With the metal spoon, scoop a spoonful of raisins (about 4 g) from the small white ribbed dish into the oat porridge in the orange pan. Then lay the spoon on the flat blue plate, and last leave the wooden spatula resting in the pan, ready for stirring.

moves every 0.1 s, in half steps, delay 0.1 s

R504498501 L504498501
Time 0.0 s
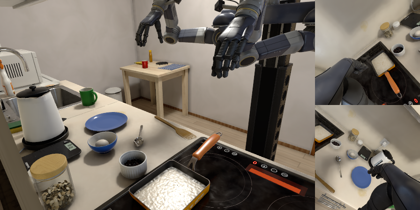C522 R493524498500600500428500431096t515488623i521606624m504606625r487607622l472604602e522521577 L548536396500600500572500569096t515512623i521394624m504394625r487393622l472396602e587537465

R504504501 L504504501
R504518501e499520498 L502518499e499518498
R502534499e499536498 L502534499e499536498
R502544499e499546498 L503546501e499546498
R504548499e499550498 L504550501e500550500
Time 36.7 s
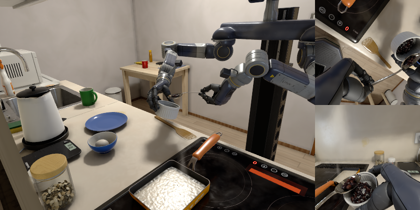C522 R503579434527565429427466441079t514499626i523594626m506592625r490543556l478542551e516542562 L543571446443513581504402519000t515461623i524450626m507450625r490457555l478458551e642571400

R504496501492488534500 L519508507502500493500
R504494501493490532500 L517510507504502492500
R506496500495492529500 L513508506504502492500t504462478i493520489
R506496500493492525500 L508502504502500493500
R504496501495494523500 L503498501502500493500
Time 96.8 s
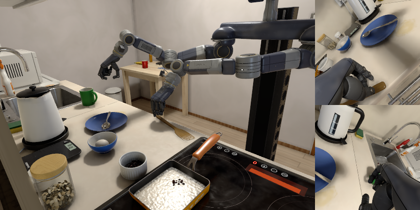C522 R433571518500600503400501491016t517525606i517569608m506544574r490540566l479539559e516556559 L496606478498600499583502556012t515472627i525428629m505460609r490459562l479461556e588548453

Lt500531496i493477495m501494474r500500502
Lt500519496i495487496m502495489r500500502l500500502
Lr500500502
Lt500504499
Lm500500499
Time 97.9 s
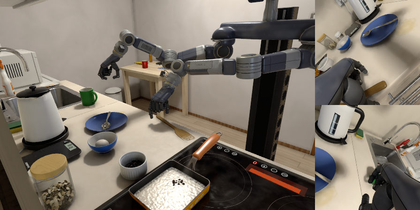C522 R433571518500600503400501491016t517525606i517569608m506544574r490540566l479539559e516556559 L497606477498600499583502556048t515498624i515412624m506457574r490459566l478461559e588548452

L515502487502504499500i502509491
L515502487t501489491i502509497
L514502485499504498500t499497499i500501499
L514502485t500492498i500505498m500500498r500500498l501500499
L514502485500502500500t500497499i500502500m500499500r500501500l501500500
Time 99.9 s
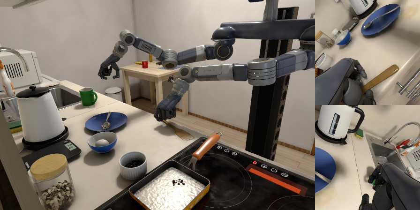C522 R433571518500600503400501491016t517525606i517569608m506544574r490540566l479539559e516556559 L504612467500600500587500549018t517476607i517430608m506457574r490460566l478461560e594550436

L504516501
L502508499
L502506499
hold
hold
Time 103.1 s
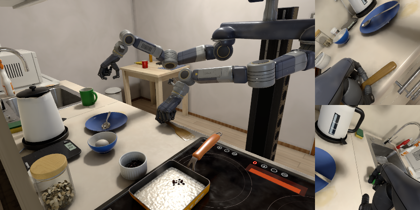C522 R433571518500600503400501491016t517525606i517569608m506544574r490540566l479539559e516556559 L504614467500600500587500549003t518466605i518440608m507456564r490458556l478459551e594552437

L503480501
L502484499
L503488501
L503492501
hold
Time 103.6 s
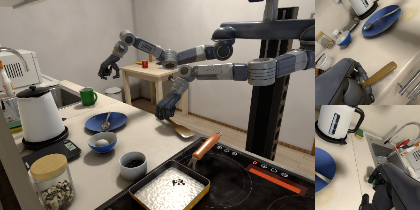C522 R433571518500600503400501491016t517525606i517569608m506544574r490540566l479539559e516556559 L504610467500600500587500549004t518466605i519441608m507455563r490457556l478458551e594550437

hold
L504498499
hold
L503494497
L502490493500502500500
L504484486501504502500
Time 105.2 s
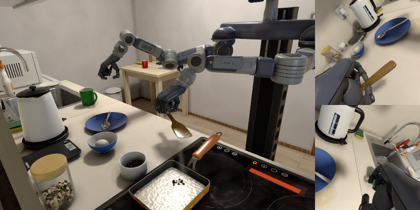C522 R433571518500600503400501491016t517525606i517569608m506544574r490540566l479539559e516556559 L504591440494600502597505525004t518467606i519441608m507455563r490457556l478458551e606544417

L504494415501516504500
L504496415499516504500
L504496415499516504500
L505498417499516504500
L505500418500514506500
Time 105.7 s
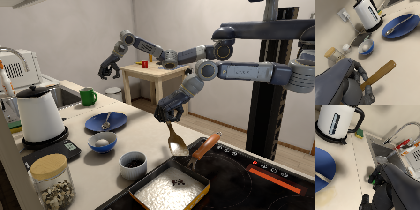C522 R433571518500600503400501491016t517525606i517569608m506544574r490540566l479539559e516556559 L504590419491600504599508512004t518467606i519441608m507455563r490457556l478458551e613548411

L505504425502510508500e498512501
L506512433504508507500e495510504
L504516442505504509500
L504520448505500509500
L505520456505500509500
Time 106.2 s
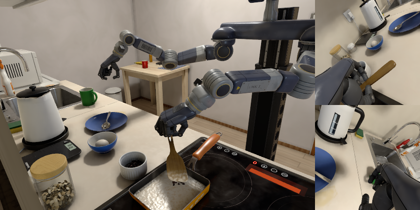C522 R433571518500600503400501491016t517525606i517569608m506544574r490540566l479539559e516556560 L505592399485599508599514504004t518467606i519441608m507455563r490457556l478458551e614553410

R504498501 L505520465505500509500
L504514473
L503508484501498504500
L504502492
L505500496
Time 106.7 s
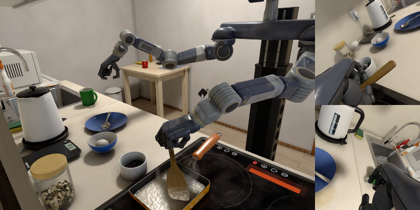C522 R433571518500600503400501491016t517525606i517569608m506544574r490540566l479539559e516556560 L504597390479597512598520505004t518467606i519441608m507455563r490457556l478458551e613556412

hold
hold
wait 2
Lt500495498i502510494
L507496502
hold
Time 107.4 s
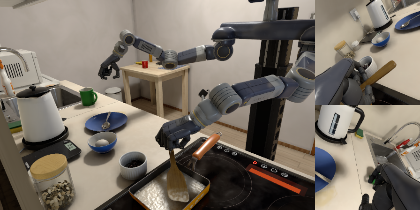C522 R433571518500600503400501491016t517525606i517569608m506544574r490540566l479539559e516556560 L504597389479597512598520505004t518467606i519441608m507455563r490457556l478458551e613556412

hold
hold
L503502501
L503506501
L503514503497502499500
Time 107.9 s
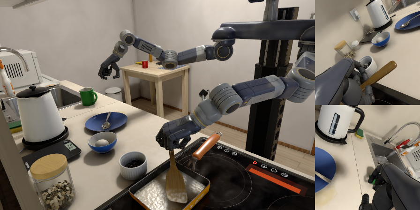C522 R433571518500600503400501491016t517525606i517569608m506544574r490540566l479539559e516556560 L504598389479597512598520505004t518467606i520441608m507455563r490457556l478458551e613556412

L503520503495502497500
L504518505495500497500
L504514505496500499500
L505512503496500499500
L504510501
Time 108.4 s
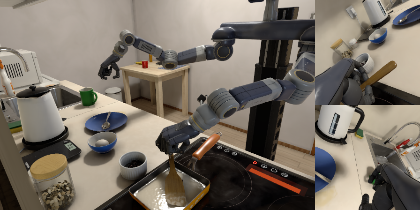C522 R433571518500600503400501491016t517525606i517569608m506544574r490540566l479539559e516556560 L504602390481598508598519504004t518467606i520441608m507455563r490457556l478458551e612558413

L504506501
L505502503
L505500503498500501500
hold
hold
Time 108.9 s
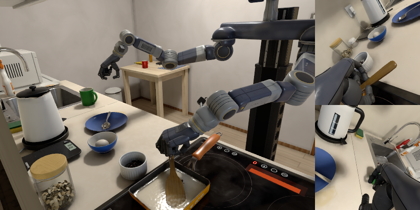C522 R433571518500600503400501491016t517525606i517569608m506544574r490540566l479539559e516556560 L504604390481598507598519503004t518467606i520441608m507455563r490457556l478458551e612559413

hold
Li501509494
Lt500497499i500504497
Lt500501500i500500501
Lt500502500i500499500
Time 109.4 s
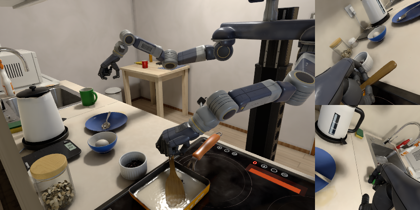C522 R433571518500600503400501491016t517525606i517569608m506544574r490540566l479539559e516556560 L504604390481598507598519503004t518467606i519441608m507455563r490457556l478458551e612559413

Lt500503500i500497500
Lt500504501i500496499
Lt499508500i499491500m500501503r500502502l500501502
Li498492500m500501506r500501504l500501503
Lt499504499r500502507l501502505
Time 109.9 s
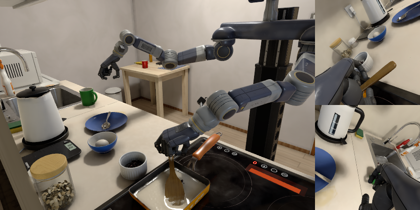C522 R433571518500600503400501491016t517525606i517569608m506544574r490540566l479539559e516556560 L504604390481598507598519503015t518475607i519433608m507456564r490458557l478459552e612559413

Lm500500506l501501503
Li499499500m500500505r500500504
Lm500500505r500500502l500500502
Lr500500502
Lr500500502
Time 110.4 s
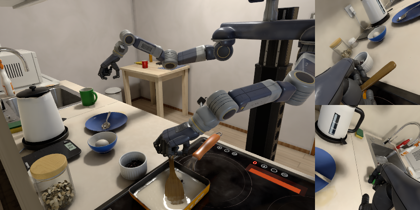C522 R433571518500600503400501491016t517525606i517569608m506544574r490540566l479539559e516556560 L504604390481598507598519503019t517477606i517430608m507456573r490459564l478460556e612559413

Lr500500502l500500501
Lr500501501
Ll501500501
hold
L504492501
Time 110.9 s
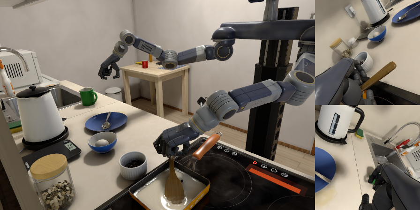C522 R433571518500600503400501491016t517525606i517569608m506544574r490540566l479539559e516556560 L504604390481598507598519503019t517477606i517430608m507456574r490460566l478460559e612559413

L506482500l500501501
L510468499
L515456500
L520438504
L527424512e527466472
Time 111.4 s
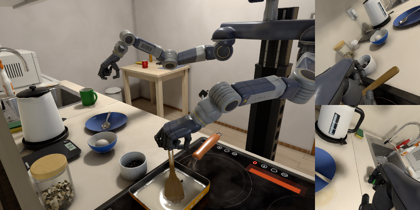C522 R433571518500600503400501491016t517525606i517569608m506544574r490540566l479539559e516556560 L506598390481598506598519503019t517477606i517430608m507456574r490460566l478461560e614557411

L538418519
L546416525
L557422532
L569430539e560470466
L574438539
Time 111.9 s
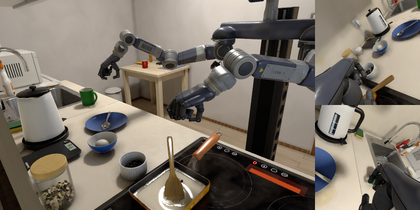C522 R433571518500600503400501491016t517525606i517569608m506544574r490540566l479539559e516556560 L518575397481598506598519503019t517477606i517430608m507456574r490460566l478461560e627549401

L571446538
L554460531
L535474518
L518486509
hold
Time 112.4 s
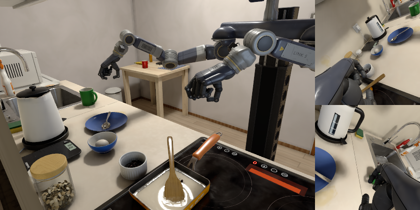C522 R433571518500600503400501491016t517525606i517569608m506544574r490540566l479539559e516556560 L532564404481598506598519503019t517477606i517430608m507456574r490460566l478461560e641543395

hold
hold
hold
hold
hold
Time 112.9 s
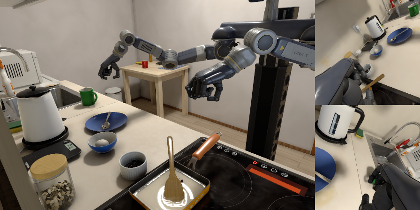C522 R433571518500600503400501491016t517525606i517569608m506544574r490540566l479539559e516556560 L532564405481598506598519503019t517477606i517430608m507456574r490460566l478461560e641543395

L502500499
hold
hold
L504498499
hold
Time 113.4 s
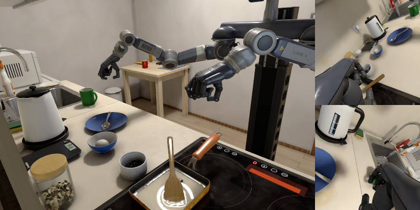C522 R433571518500600503400501491016t517525606i517569608m506544574r490540566l479539559e516556560 L532564404481598507598519503019t517477606i517430608m507456574r490460566l478461560e641543395

hold
hold
hold
hold
hold
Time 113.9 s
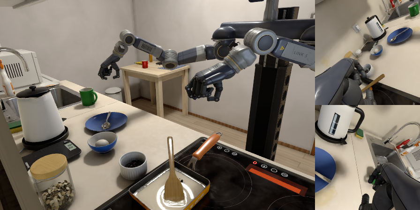C522 R433571518500600503400501491016t517525606i517569608m506544574r490540566l479539559e516556560 L532564404481598507598519503019t517477606i517430608m507456574r490460566l478461560e641543395

hold
hold
hold
hold
hold
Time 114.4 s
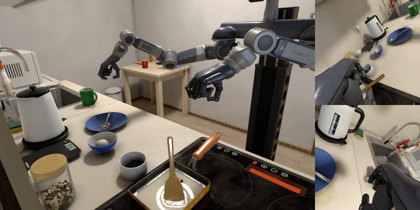C522 R433571518500600503400501491016t517525606i517569608m506544574r490540566l479539559e516556560 L532564404481598507598519503019t517477606i517430608m507456574r490460566l478461560e641543395

hold
hold
hold
hold
hold
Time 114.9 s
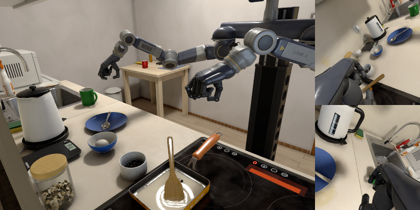C522 R433571518500600503400501491016t517525606i517569608m506544574r490540566l479539559e516556560 L532564404481598507598519503019t517477606i517430608m507456574r490460566l478461560e641543395

hold
hold
hold
hold
hold
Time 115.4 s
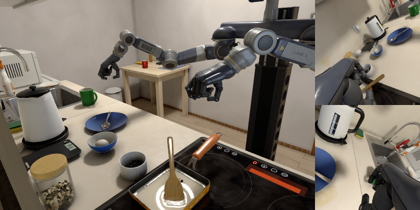C522 R433571518500600503400501491016t517525606i517569608m506544574r490540566l479539559e516556560 L532564404481598507598519503019t517477606i517430608m507456574r490460566l478461560e641543395

hold
hold
hold
hold
hold
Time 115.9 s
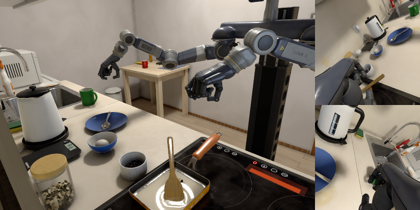C522 R433571518500600503400501491016t517525606i517569608m506544574r490540566l479539559e516556560 L532564404481598507598519503019t517477606i517430608m507456574r490460566l478461560e641543395

hold
hold
hold
hold
hold
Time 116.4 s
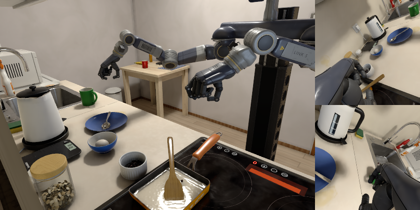C522 R433571518500600503400501491016t517525606i517569608m506544574r490540566l479539559e516556560 L532564404481598507598519503019t517477606i517430608m507456574r490460566l478461560e641543395

hold
hold
hold
hold
hold
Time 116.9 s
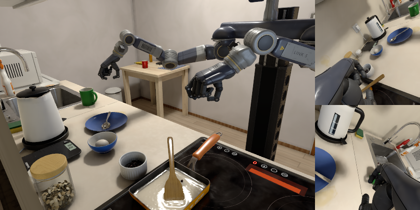C522 R433571518500600503400501491016t517525606i517569608m506544574r490540566l479539559e516556560 L532564404481598507598519503019t517477606i517430608m507456574r490460566l478461560e641543395

hold
hold
hold
hold
hold
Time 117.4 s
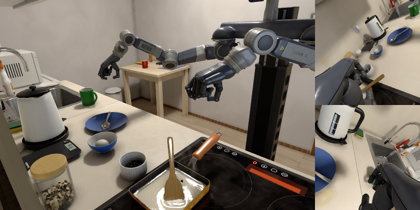C522 R433571518500600503400501491016t517525606i517569608m506544574r490540566l479539559e516556560 L532564404481598507598519503019t517477606i517430608m507456574r490460566l478461560e641543395

hold
hold
hold
hold
hold
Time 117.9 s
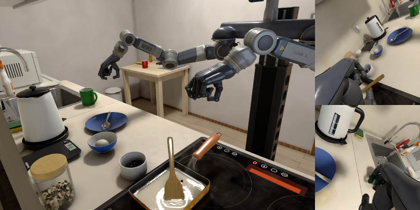C522 R433571518500600503400501491016t517525606i517569608m506544574r490540566l479539559e516556560 L532564404481598507598519503019t517477606i517430608m507456574r490460566l478461560e641543395

hold
hold
hold
hold
hold
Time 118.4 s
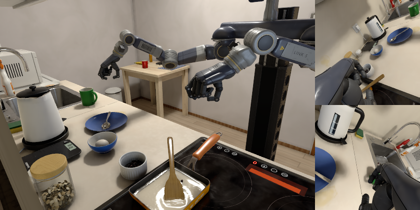C522 R433571518500600503400501491016t517525606i517569608m506544574r490540566l479539559e516556560 L532564404481598507598519503019t517477606i517430608m507456574r490460566l478461560e641543395

hold
hold
hold
hold
hold
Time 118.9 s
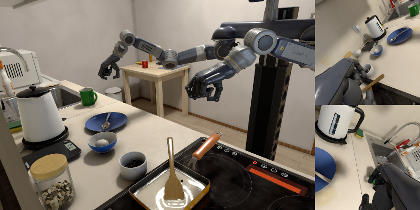C522 R433571518500600503400501491016t517525606i517569608m506544574r490540566l479539559e516556560 L532564404481598507598519503019t517477606i517430608m507456574r490460566l478461560e641543395

hold
hold
hold
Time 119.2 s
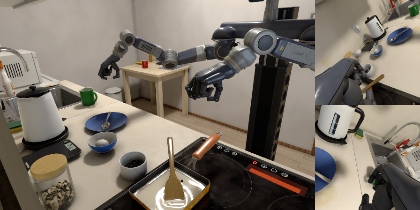C522 R433571518500600503400501491016t517525606i517569608m506544574r490540566l479539559e516556560 L532564404481598507598519503019t517477606i517430608m507456574r490460566l478461560e641543395

hold
hold
hold
hold
hold
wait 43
done
